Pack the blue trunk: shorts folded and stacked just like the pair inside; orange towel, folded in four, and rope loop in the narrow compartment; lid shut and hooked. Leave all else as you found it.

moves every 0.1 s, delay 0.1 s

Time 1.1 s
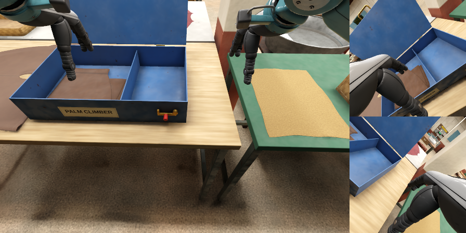C550 R540563345500600500497500600096t515488623i521606624m504606625e603543293 L445556341500600500503500400096t515512623i521394624m504394625e386536283 E498550

hold
E510498
E535494
E568488
E599483
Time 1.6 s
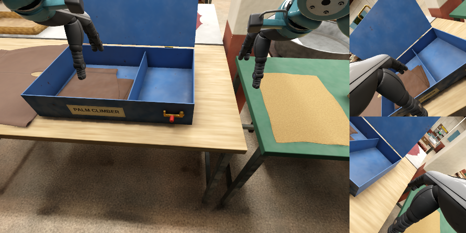C549 R549563341500600500505500600096t515488623i521606624m504606625e608543284 L454556345500600500495500400096t515512623i521394624m504394625e391536292 E503549

E618479
E621479
E605481
E574487
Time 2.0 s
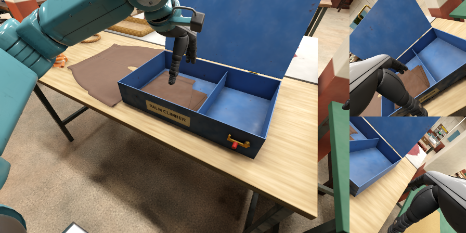C544 R595564303500600500552500586096t515488623i521606624m504606625e619545226 L512558351500600500448500414096t515512623i521394624m504394625e432538335 E531544

hold
hold
hold
hold
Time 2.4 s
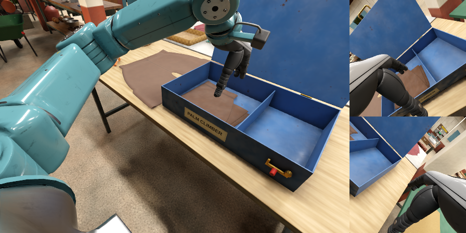C542 R607565283500600500567500574096t515488623i521606624m504606625e616545202 L535558346500600500433500426096t515512623i521394624m504394625e453538346 E542542

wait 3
E494499
E476498
E447497
E416496
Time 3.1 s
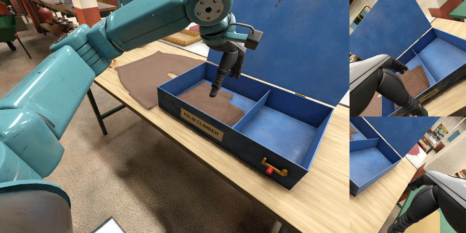C542 R604565289500600500563500578096t515488623i521606624m504606625e617545209 L529558348500600500437500423096t515512623i521394624m504394625e447539343 E539542

E387495
E364494
E350493
E344493
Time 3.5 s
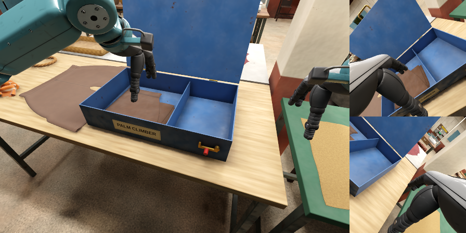C541 R564566332500600500519500598096t515488623i521606624m504606625e614546268 L469559348500600500481500402096t515512623i521394624m504394625e400539305 E510541

E348493
E360493
E381494
E410496
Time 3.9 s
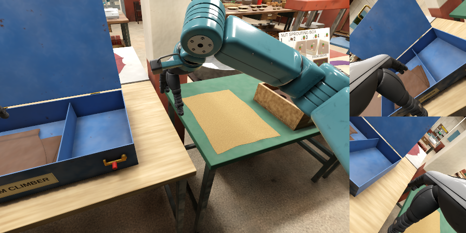C539 R489566351500600500455500589096t515488623i521606624m504606625e568546330 L404559306500600500545500411096t515512623i521394624m504394625e375540229 E473539

E443497
hold
hold
hold
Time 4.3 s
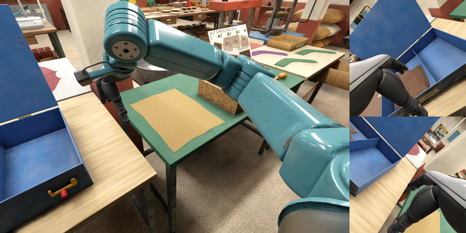C538 R459566344500600500434500575096t515488623i521606624m504606625e540547344 L388560280500600500566500425096t515512623i521394624m504394625e380540198 E458538

hold
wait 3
E512501
E538504
E571507
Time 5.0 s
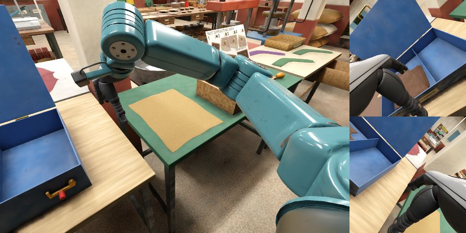C538 R459566344500600500434500575096t515488623i521606624m504606625e541547344 L388560280500600500566500425096t515512623i521394624m504394625e379540199 E459538

E601510
E617511
E615511
E596509
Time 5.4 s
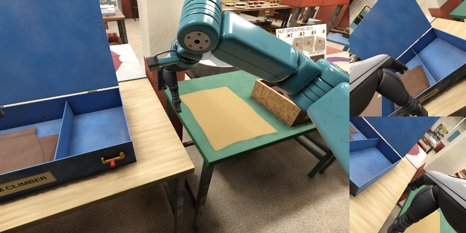C540 R504566351500600500466500594096t515488623i521606624m504606625e579546321 L414559317500600500534500406096t515512623i521394624m504394625e376539245 E480540

E563506
hold
hold
hold
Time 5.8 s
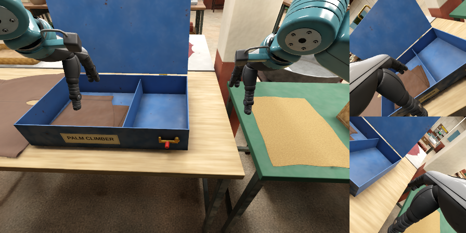C542 R543565343500600500499500600096t515488623i521606624m504606625e604545290 L447558341500600500501500400096t515512623i521394624m504394625e387539285 E499542

hold
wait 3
B500502500
B501506500
B502512499
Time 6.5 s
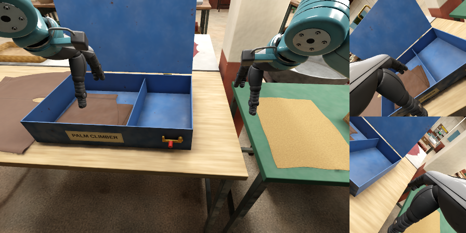C542 R544565342500600500501500600096t515488623i521606624m504606625e605545288 L449558341500600500499500400096t515512623i521394624m504394625e388539286 E500542

B502518499
B502523498
B503528498
B504533498
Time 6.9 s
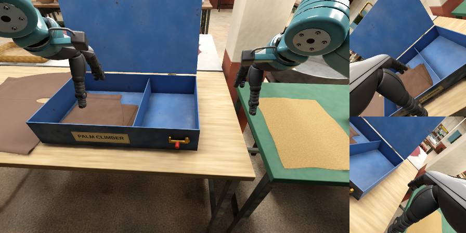C542 R544565342500600500501500600096t515488623i521606624m504606625e605545288 L449558341500600500499500400096t515512623i521394624m504394625e388538286 E500542

B505538498
B505542497
B505547497
B506551497
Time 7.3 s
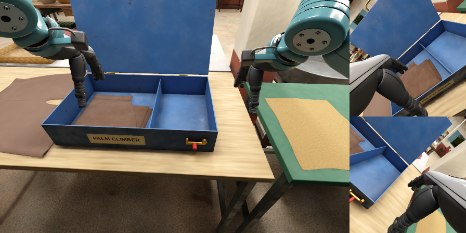C542 R544565342500600500501500600096t515488623i521606624m504606625e605545288 L449558341500600500499500400096t515512623i521394624m504394625e388538286 E500542

B506554497
B507557496
B507561496
B508564496
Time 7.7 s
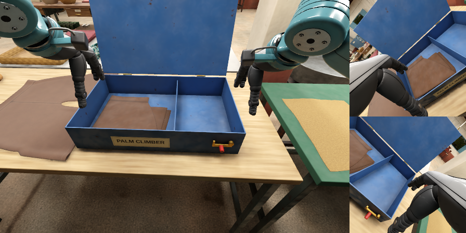C542 R544565342500600500501500600096t515488623i521606624m504606625e605545288 L449558341500600500499500400096t515512623i521394624m504394625e388539286 E500542

B508566496
B508568496
B508570496
B508571495
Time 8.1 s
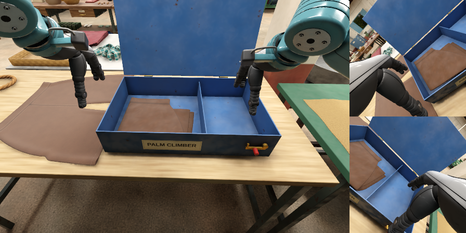C542 R544565342500600500501500600096t515488623i521606624m504606625e601545288 L449558341500600500499500400096t515512623i521394624m504394625e384538287 E500542

B509572495
B509572496
B509572496
B508572495
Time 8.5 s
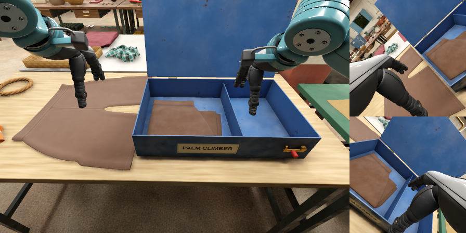C542 R544565342500600500501500600096t515488623i521606624m504606625e605545288 L449558341500600500499500400096t515512623i521394624m504394625e388539286 E500542

B508572495
B508570496
B508568496
B508567496
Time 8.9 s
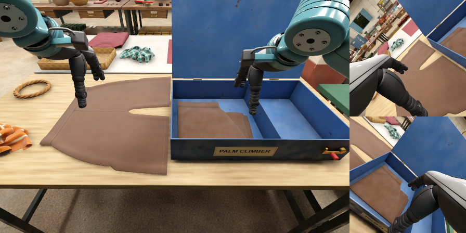C542 R545565342500600500501500600096t515488623i521606624m504606625e605545288 L449558341500600500499500400096t515512623i521394624m504394625e388539286 E500542

B508565496
B508562496
B507558496
B506555496
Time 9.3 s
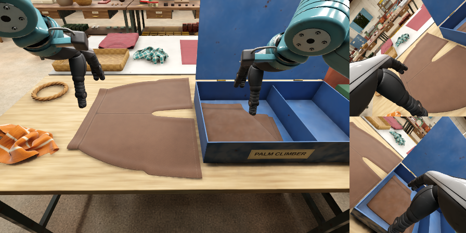C542 R545565342500600500501500600096t515488623i521606624m504606625e606545288 L449558341500600500499500400096t515512623i521394624m504394625e388539286 E500542

B506551497
B506547497
B505543497
B504539497
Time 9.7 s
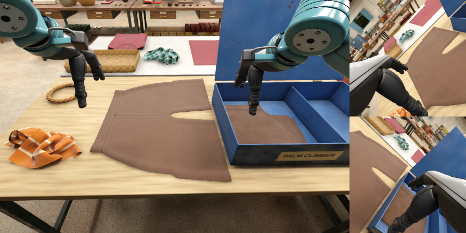C542 R545565342500600500501500600096t515488623i521606624m504606625e606545288 L449558341500600500499500400096t515512623i521394624m504394625e388539286 E500542

B504534498
B504529499
B503524499
B502519499
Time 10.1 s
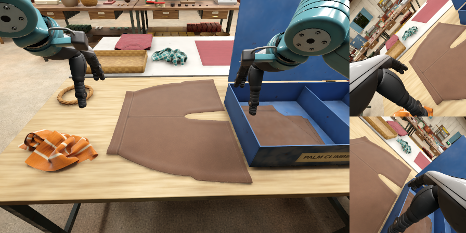C542 R545565342500600500501500600096t515488623i521606624m504606625e606545288 L449558341500600500499500400096t515512623i521394624m504394625e388539286 E500542

B501513499
B501508499
hold
hold
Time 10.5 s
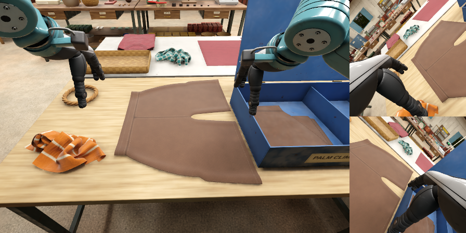C542 R545565342500600500501500600096t515488623i521606624m504606625e605545288 L449558341500600500499500400096t515512623i521394624m504394625e388539286 E500542

hold
hold
hold
E500503
E500522
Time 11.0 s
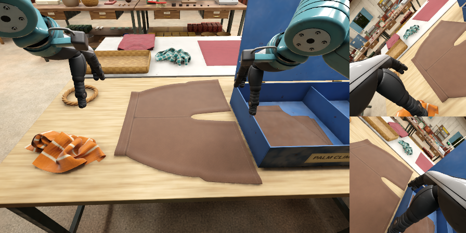C542 R544565342500600500501500600096t515488623i521606624m504606625e605545288 L449558341500600500499500400096t515512623i521394624m504394625e388539286 E500542

E500551
E500579
E500591
E500582
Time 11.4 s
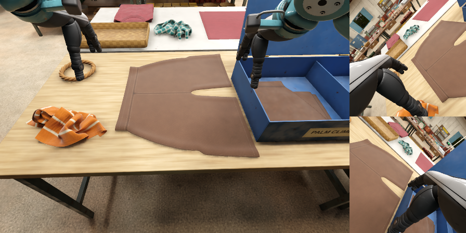C555 R545561345500600500501500600096t515488623i521606624m504606625e605541290 L449554344500600500499500400096t515512623i521394624m504394625e388534289 E500555

E500554
hold
hold
hold
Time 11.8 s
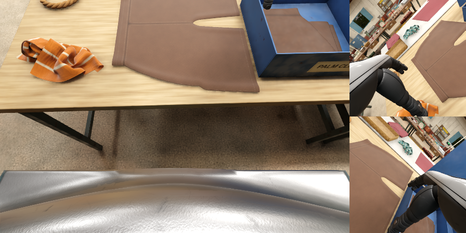C568 R545558348500600500501500600096t515488623i521606624m504606625e605538293 L449551347500600500499500400096t515512623i521394624m504394625e388531292 E500568

hold
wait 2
E500497
E500481
E500452
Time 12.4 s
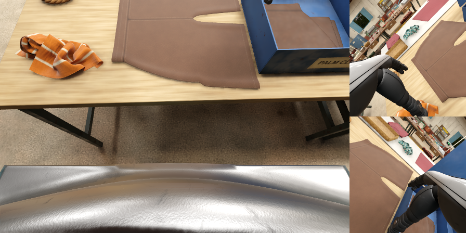C568 R545558348500600500501500600096t515488623i521606624m504606625e605538293 L449551347500600500499500400096t515512623i521394624m504394625e388531292 E500568

E500423
E500409
E500416
E500444
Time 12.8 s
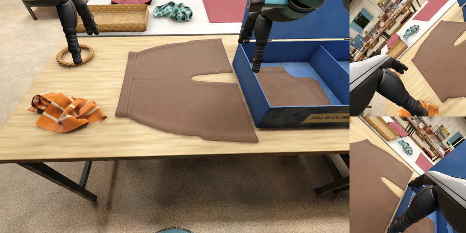C550 R545562344500600500501500600096t515488623i521606624m504606625e605543289 L449556343500600500499500400096t515512623i521394624m504394625e388536288 E500550

hold
hold
hold
hold
